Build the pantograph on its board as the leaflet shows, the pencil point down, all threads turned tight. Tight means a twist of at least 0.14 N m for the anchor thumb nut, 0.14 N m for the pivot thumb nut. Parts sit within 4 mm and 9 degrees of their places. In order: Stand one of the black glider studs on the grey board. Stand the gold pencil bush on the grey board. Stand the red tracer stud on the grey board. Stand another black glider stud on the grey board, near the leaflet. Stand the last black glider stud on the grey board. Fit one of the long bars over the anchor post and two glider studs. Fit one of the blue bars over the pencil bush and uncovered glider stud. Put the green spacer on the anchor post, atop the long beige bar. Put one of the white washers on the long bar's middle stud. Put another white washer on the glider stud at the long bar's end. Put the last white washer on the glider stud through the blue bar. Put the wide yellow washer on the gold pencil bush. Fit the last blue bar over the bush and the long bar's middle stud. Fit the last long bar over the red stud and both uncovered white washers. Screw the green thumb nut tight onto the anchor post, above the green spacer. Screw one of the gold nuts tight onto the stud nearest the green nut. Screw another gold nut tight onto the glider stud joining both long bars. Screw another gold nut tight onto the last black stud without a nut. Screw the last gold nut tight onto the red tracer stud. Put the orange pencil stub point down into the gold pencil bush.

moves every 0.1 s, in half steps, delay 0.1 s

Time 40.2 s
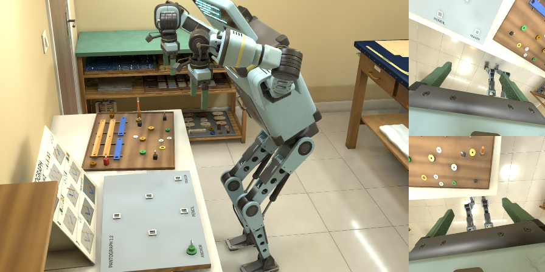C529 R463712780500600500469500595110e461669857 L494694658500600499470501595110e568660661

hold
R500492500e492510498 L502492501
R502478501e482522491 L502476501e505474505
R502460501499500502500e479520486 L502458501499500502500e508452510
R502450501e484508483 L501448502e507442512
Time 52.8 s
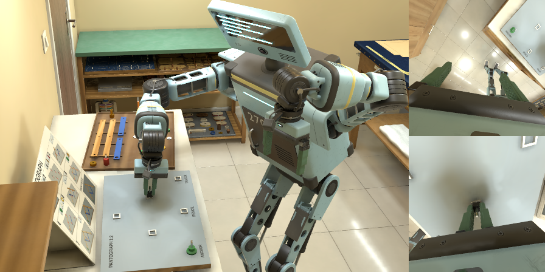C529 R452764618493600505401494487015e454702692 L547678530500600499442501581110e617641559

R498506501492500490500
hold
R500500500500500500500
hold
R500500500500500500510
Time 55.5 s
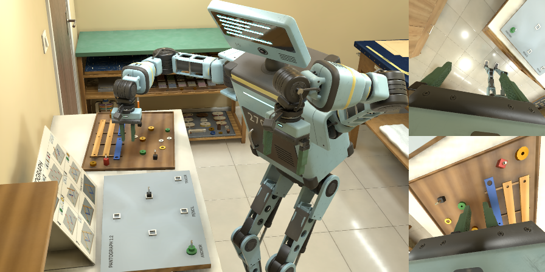C529 R423754699500600499400500505028e459696769 L547678530500600499442501581110e617641559

R457500621500510500500
R460500620500510500500
R460500620502512501500
R457500621502510501500
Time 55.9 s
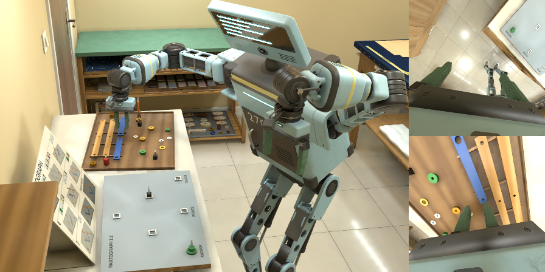C529 R414754726500600499401500513028e469695781 L547678530500600499442501581110e617641559

R457500621500510500500
R457500621500510500500
R459500622502508501500
R460500618502506501500
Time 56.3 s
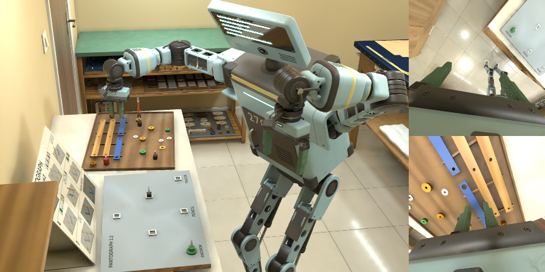C529 R405754752500600499402500521028e474694787 L547678530500600499442501581110e617641559

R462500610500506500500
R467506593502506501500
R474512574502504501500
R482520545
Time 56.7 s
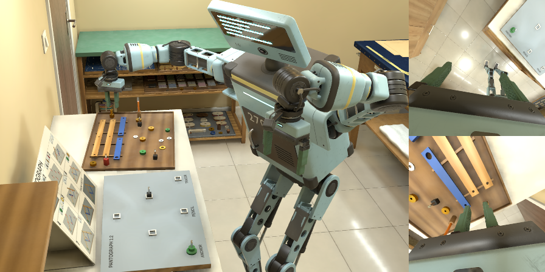C529 R397755776500600499403501525028e473695786 L547678530500600499442501581110e617641559

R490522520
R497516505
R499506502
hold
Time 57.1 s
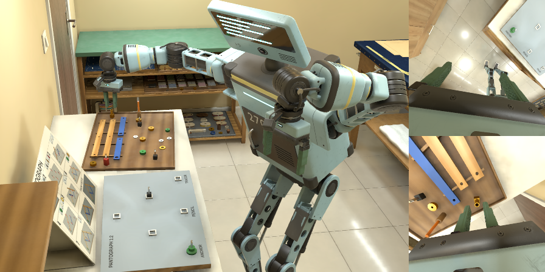C529 R394759782500600499403500526028e471696784 L547678530500600499442501581110e617641559

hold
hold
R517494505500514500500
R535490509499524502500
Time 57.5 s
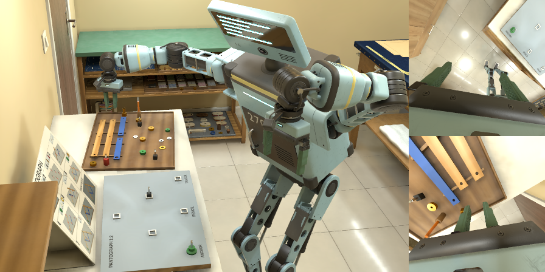C529 R394759782500600499403500526028e471696784 L547678530500600499442501581110e617641559

R536498512499524502500
R527510507500518500500
R514510504
hold
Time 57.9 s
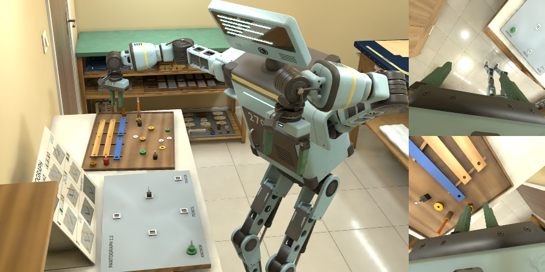C529 R401759784499600500409499541028e478694790 L547678530500600499442501581110e617641559

hold
hold
hold
hold
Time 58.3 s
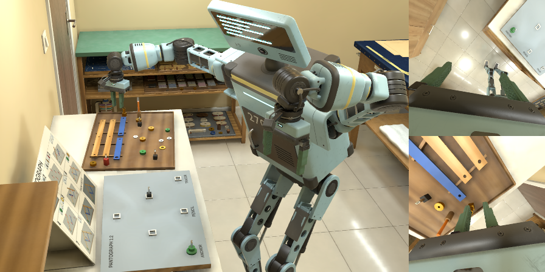C529 R401759784499600499409500542028e478694791 L547678530500600499442501581110e617641559

R498500499
hold
R498500501
hold
R500500500
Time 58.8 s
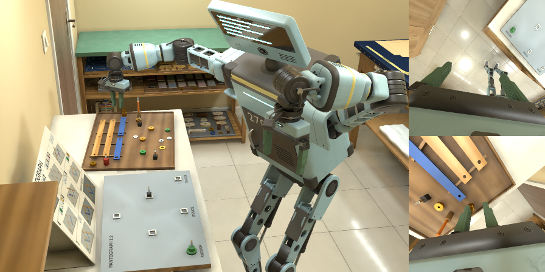C529 R401759784499600499409500542028e478694790 L547678530500600499442501581110e617641559

hold
R510496503500502500500
R525490507500506500500
R533492509500508500500
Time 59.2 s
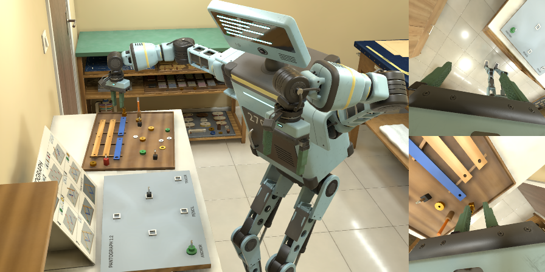C529 R402759785499600499409500542028e479693791 L547678530500600499442501581110e617641559

R529504508
R517510505500502500500
R506508502
hold
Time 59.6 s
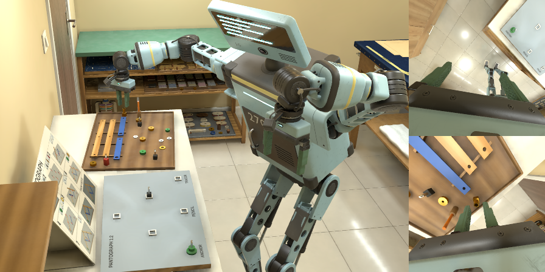C529 R408759786499600500411499546028e484691795 L547678530500600499442501581110e617641559

R500500500
hold
R500508500
R500524500498502499500
R500536500
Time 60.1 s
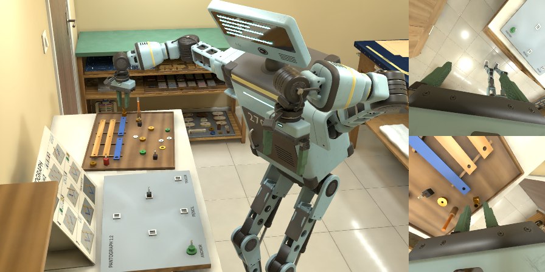C529 R407761786499600499411500546028e484691795 L547678530500600499442501581110e617641559

R500538500
R500532500
R500522500
R500514500
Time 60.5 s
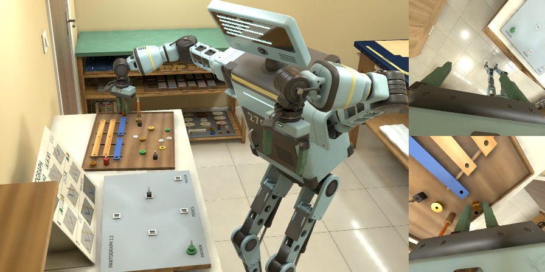C529 R408768786500600499412500547028e482692794 L547678530500600499442501581110e617641559

hold
hold
R500498500500500500480
hold
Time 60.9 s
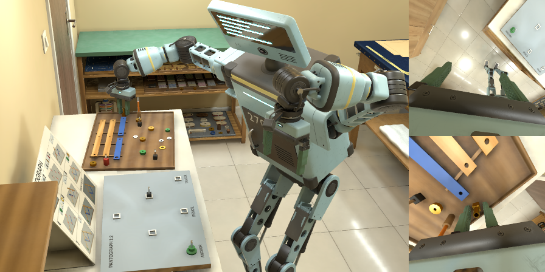C529 R408769786500600499412500547028e482693793 L547678530500600499442501581110e617641559

R500500500
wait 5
R502502501
hold
hold
hold
R501478498
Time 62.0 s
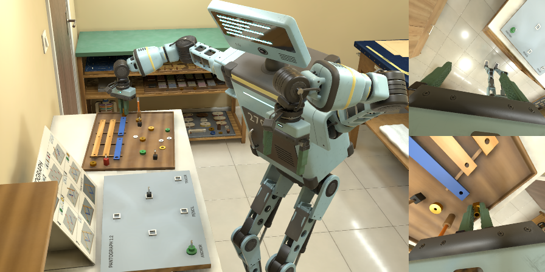C529 R408769786499600499412500547015e482693793 L547678530500600499442501581110e617641559

R504454493
R513434468500498500500
R525428438500496500500
R534440410500496500500
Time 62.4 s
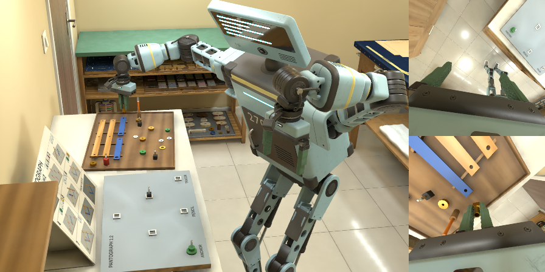C529 R408763785500600499411500547015e485691795 L547678530500600499442501581110e617641559

R542464389501494498500e511502507
R546484380501492498500
R545494377498490499500
R547500376498490499500
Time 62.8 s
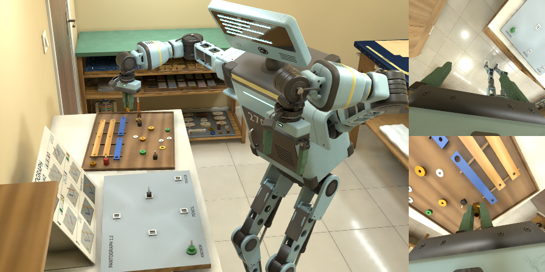C529 R417752764499600500410499543015e487690797 L547678530500600499442501581110e617640559

R547500376498490499500
R547502376501488498500
R547502378501486498500
R547502376498486499500
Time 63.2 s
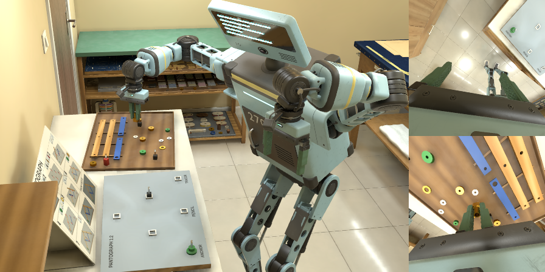C529 R428751735499600500406500534015e481692792 L547678530500600499442501581110e617641559

R547500378498486499500
R547500378500486500500
R547500378500486500500
R547500378498486499500e435518410
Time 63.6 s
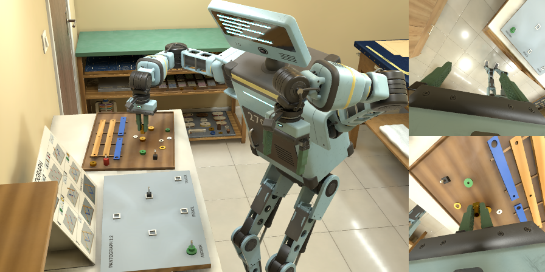C529 R439751708500600500403500524015e468697780 L547678530500600499442501581110e617641559

R547500378499484498500
R547498378500484500500
R547500378500486500500
R547500376498486499500
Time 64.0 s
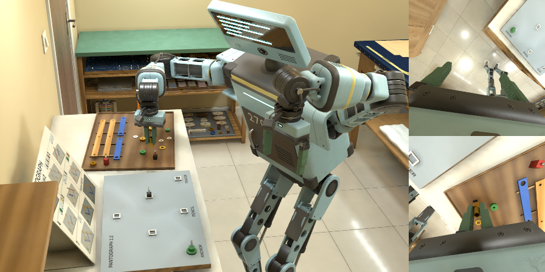C529 R449751682500600500401500513015e454701759 L547678530501600499442501581110e617641559

R547500378498486499500e471510374
R547500378500486500500e482506373
R549500378500486500500e493506370
R549500378498488499500e503504372
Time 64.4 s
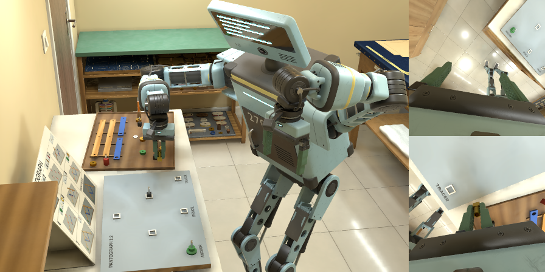C529 R460751655500600500400500503015e447704731 L547678530500600499442501581110e617641559

R547500378498488499500
R547500378500490500500
R547500378499490502500
R546500382498490501500
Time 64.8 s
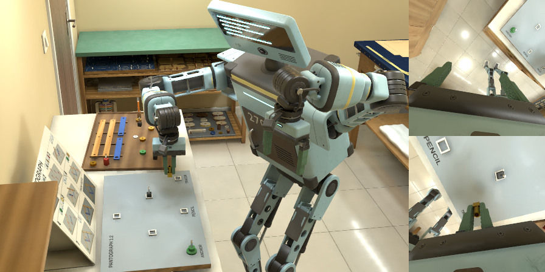C529 R470751628501600500400501494015e450705703 L547678530501600499442501581110e617641559

R544500390498492499500e549490395
R536504404498494499500
R529510423
R517520453
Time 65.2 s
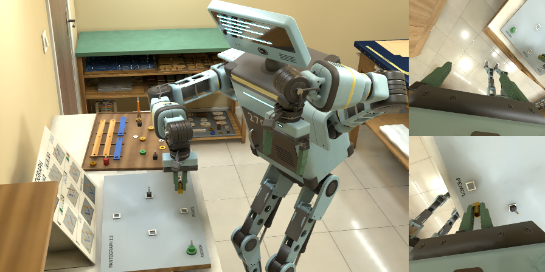C529 R480751605501600500401501488015e461703679 L547678530501600499442501581110e617641559

R506524477
R502516492
R500506500500498500500
hold
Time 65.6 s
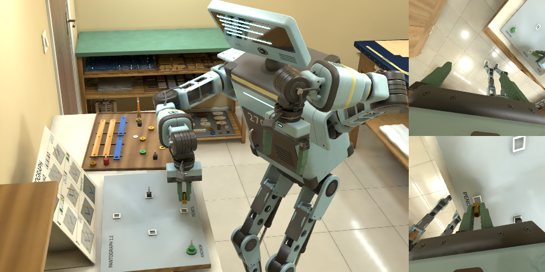C529 R483755598501600500401501487015e465705673 L547678530500600499442501581110e617641559

hold
R498514499503500505500
R498528501506500508500
R498530501509500513500
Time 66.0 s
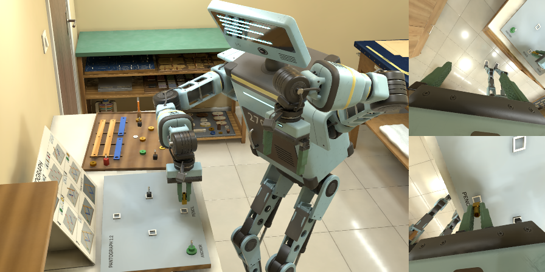C529 R482757598499600500401499486015e466706673 L547678530500600499442501581110e617641559

R498524499510500515500
R498520499512500518500
R500514500512500516500
R501506498508500510500
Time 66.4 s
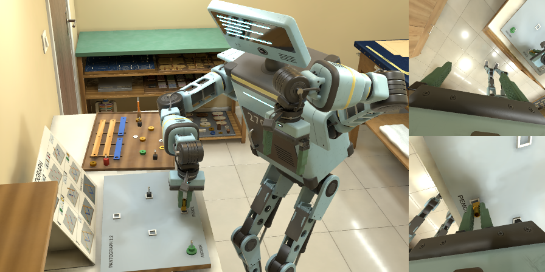C529 R482763598489599508401490486015e470706669 L547678530500600499442501581110e617641559

R501504498
R502502494
R504502493
R507502496
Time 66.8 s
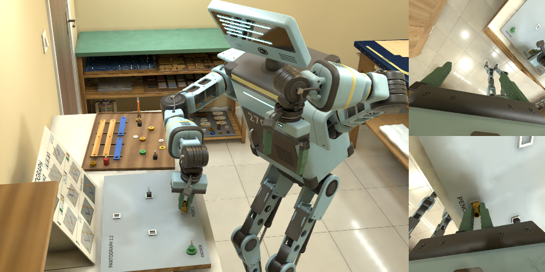C529 R482763597484598512402486486015e472706666 L547678530500600499442501581110e617641559

R509504498497500497500
R506504500490500489500
R502504501485500479500
R500504500483500477500e469510537
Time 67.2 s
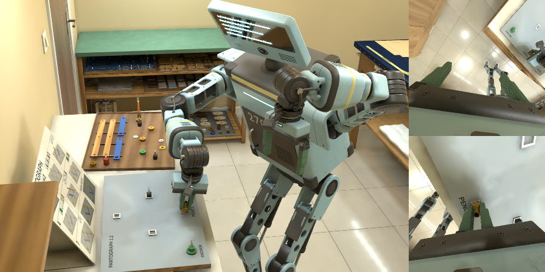C529 R483764597487599510402488486015e471707667 L547678530500600499442501581110e617641559

R498506501485500479500
R498504501490500489500
R500504500
R500504500
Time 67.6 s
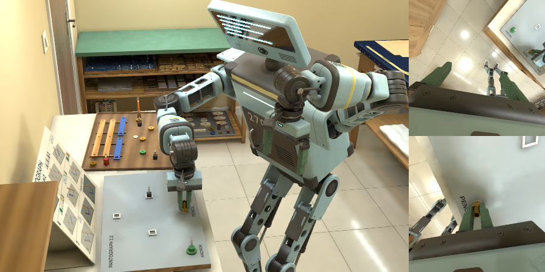C529 R483764597500600500401500487015e466709674 L547678530500600499442501581110e617641559

hold
R500504500501500498510
R500504500501500498508
hold
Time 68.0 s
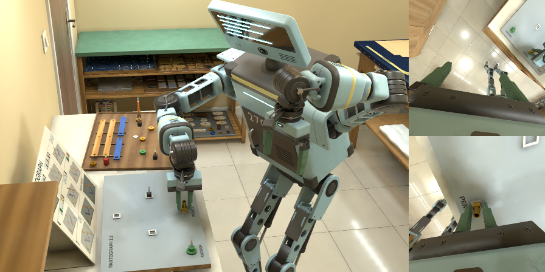C529 R483764598501600500401500487025e466709674 L547678530500600499442501581110e617641559

hold
R500498500
R500492500
R500484500
hold
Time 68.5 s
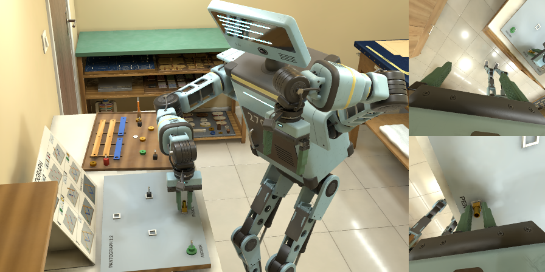C529 R483764597501600500401501487023e466709674 L547678530500600499442501581110e617641559

R499496502
hold
R500500500500500500484
hold
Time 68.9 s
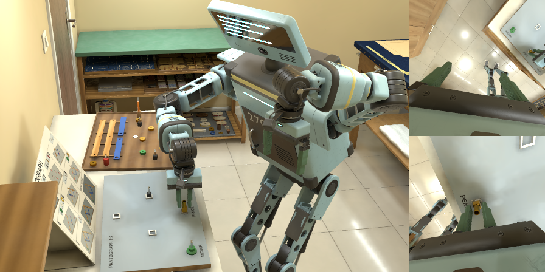C529 R483762598501600500401501487023e466708674 L547678530500600499442501581110e617641559

hold
hold
R500506500
R500516500
R499524502
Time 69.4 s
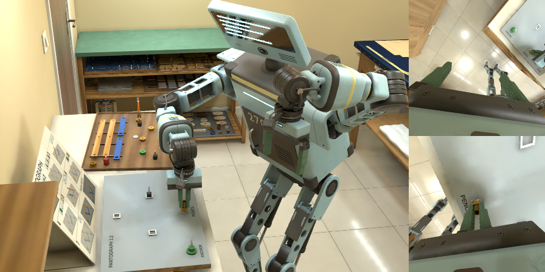C529 R483762598500600499401500487011e466708674 L547678530500600499442501581110e617641559

R499530502
R499530502
R499530502
R499530502
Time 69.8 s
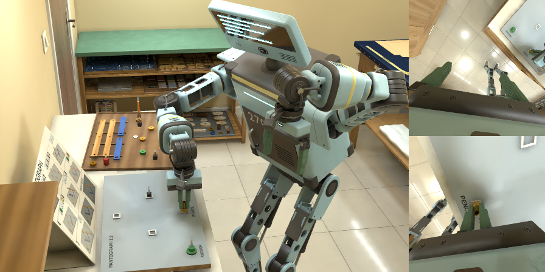C529 R483763598500600499401500487011e466709674 L547678530500600499442501581110e617641559

hold
hold
R499516502
R499506502
R499502502
